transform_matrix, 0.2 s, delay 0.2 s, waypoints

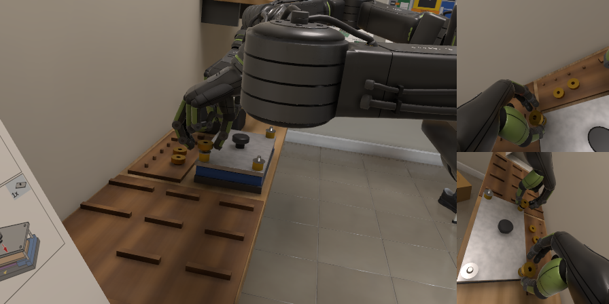R 485 -146 79, 0 0 -100, 47 89 0, 32, tips 15 23 124, 24 70 125, 6 71 125, -10 40 66, -21 39 60. L 487 36 78, 0 -1 -100, -97 -25 0, 32, tips 15 -23 124, 24 -70 125, 7 -70 125, -10 -40 66, -22 -39 60. Base. Camera 330 717 327, 15 -92 -35, -98 -20 10
right matrix: -0.885 0.465 0.004 0.485 0.465 0.885 0.003 -0.146 -0.002 0.005 -1.000 0.079; gripper: 0.032; thumb: 0.015 0.023 0.124; index: 0.024 0.070 0.125; middle: 0.006 0.071 0.125; ring: -0.010 0.040 0.066; little: -0.021 0.039 0.060
left matrix: 0.252 -0.968 0.003 0.487 -0.968 -0.252 -0.006 0.036 0.006 -0.001 -1.000 0.078; gripper: 0.032; thumb: 0.015 -0.023 0.124; index: 0.024 -0.070 0.125; middle: 0.007 -0.070 0.125; ring: -0.010 -0.040 0.066; little: -0.022 -0.039 0.060
base: 0.000 0.000 0.000

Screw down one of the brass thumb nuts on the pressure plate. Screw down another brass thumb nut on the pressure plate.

right matrix: -0.911 0.413 0.009 0.485 0.413 0.911 0.008 -0.146 -0.005 0.010 -1.000 0.080; gripper: 0.022; thumb: 0.015 0.025 0.124; index: 0.024 0.063 0.125; middle: 0.007 0.062 0.125; ring: -0.010 0.040 0.067
left matrix: 0.303 -0.953 -0.001 0.487 -0.953 -0.303 0.001 0.036 -0.001 0.001 -1.000 0.079; gripper: 0.020; thumb: 0.015 -0.027 0.125; index: 0.024 -0.061 0.125; middle: 0.007 -0.063 0.125; ring: -0.010 -0.040 0.065; little: -0.021 -0.039 0.059
base: 0.001 0.000 0.000
